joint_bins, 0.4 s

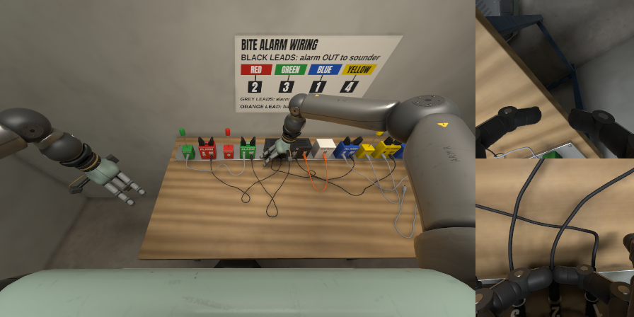R joints 91 28 -113 75 -68 8 47, 602 -208 43, -1 3 -100, -3 100 3, 0, tips 0 -11 129, 23 78 145, 0 6 131, -23 89 140. L joints 107 83 -112 114 -76 3 -8, 427 427 127, 9 -13 -99, 63 77 -5, 25, tips 0 22 129, 23 -103 129, 0 -20 131, -23 -102 129. Torso joints 793. Base. Head 0 52. Camera 128 2 663, 62 0 -79, 0 -100 0

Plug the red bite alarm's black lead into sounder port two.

128 135 129 141 137 112 133 0 128 131 126 128 128 128 128 124 124 128 128 128 128 127 128 127 129 128 128 50 128 128 128 128 128 128 128 128 128 128 128 128 128 128 128 128 128 128
